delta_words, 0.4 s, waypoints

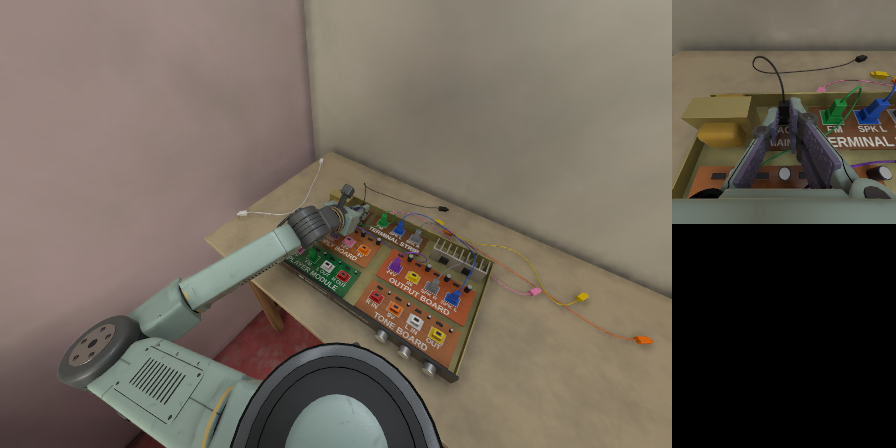R 69 501 498, 50 51 70, 81 2 -59, 12. Base. Camera 547, 0 75 67, 100 0 0

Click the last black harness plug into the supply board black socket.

R left 2 up 2 near 2 tipnear 1 open 18 B500500500
